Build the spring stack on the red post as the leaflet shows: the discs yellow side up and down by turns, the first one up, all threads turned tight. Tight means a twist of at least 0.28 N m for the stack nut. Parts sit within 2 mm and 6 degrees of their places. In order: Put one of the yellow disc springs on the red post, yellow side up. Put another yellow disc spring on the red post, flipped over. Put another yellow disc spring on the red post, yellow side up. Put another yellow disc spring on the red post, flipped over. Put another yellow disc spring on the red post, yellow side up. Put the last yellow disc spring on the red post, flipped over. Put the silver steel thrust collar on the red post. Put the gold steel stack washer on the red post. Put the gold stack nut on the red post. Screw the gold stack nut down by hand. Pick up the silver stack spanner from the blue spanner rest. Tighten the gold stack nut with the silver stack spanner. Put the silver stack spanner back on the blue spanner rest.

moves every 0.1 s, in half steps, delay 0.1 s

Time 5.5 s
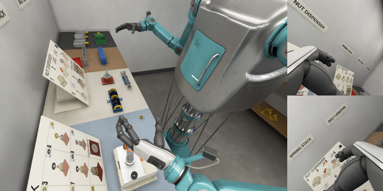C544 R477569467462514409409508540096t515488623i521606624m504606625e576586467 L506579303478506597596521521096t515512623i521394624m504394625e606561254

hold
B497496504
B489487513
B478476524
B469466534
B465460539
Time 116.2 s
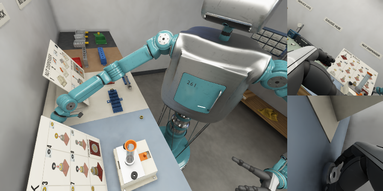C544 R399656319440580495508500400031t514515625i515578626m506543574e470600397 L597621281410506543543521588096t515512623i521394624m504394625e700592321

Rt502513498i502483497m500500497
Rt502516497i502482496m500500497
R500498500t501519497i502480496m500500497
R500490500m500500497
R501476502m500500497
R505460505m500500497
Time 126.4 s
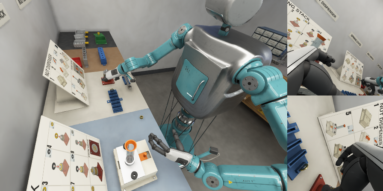C544 R457637422475582551408495462029t516513614i517571608m506544575e524617468 L533621317462506592591521536096t515512623i521394624m504394625e635592277

R501556496t501509498i500497500
R500550500t500500499i501497499m500500499
R500536500t500501499i501495498m500500498
Rt500501500i500501500m500500499
R500504500i499502501m500500501
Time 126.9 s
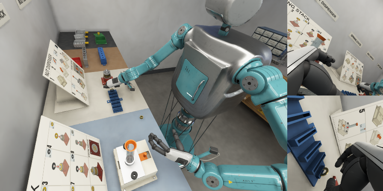C544 R458650420476581553407495465019t517521606i518566607m506544574e528621466 L533621317462506592591521536096t515512623i521394624m504394625e635592277

Rt500502500i499502501m500500501e495496505
Rt500503499i500496499m500500499
Rt500502500i500500499m500500501
R500500500i500501500m500500501
R500510502m500500501
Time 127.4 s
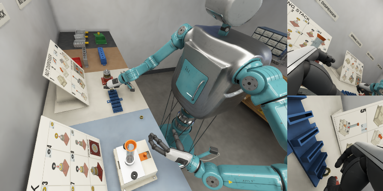C544 R458651420475582552407495465014t517525606i518565607m506544573e528621467 L533621317462506592591521536096t515512623i521394624m504394625e635592277

R500522502
R500526500
R500520500
R502512500
hold
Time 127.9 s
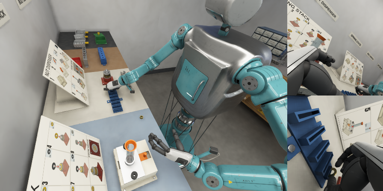C544 R458655420476582552407495465015t517526607i517568608m506544575e529621467 L533621317462506592591521536096t515512623i521394624m504394625e635592277

R500500500
Rt501500500
hold
Rt501505500i500495500
hold
Ri501495500
Ri500497500
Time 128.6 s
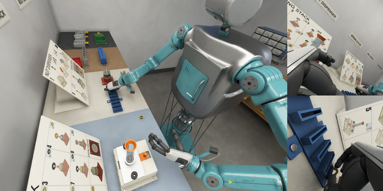C544 R458656420475582552407495465009t517529607i518564608m506543574e529621467 L533621317462506592591521536096t515512623i521394624m504394625e635592277

Rt500499499i500499499
Rt500501498i500497498m500500497
R500498500
R500492500t500502500i500498500m500500497
R500486500t500501500m500500497
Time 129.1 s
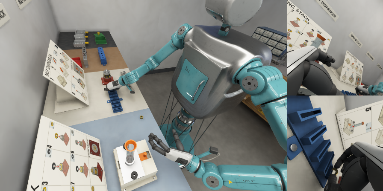C544 R458655420475582552407494465008t517530606i518563607m506543572e529621467 L533621317462506592591521536096t515512623i521394624m504394625e635592277

R500486500i500498500m500500497
R500476502497500497500t500501500i500498500
R499458504489500495500
R496448507480500491500i500500501m500500505
R493452513472500489500t500502499i500498499m500500504
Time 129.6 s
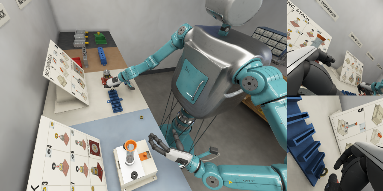C544 R458648421477585548407495465006t517531606i518560607m506543569e528620468 L533621317462506592591521536096t515512623i521394624m504394625e635592277

R492460517467498486500t500502500i500501500m500500502
R491466520465498485500m500500502
R492478515474500489500
hold
hold
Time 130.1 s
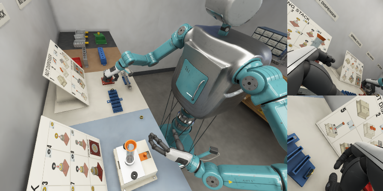C544 R456640423487596524406496465004t517533606i518561608m506543574e527618474 L533621317462506592591521536096t515512623i521394624m504394625e635592277

R500500500500500500500
hold
hold
R504518493516500504500t500494500i499505500
R508536485531500510500t500492502i499508500
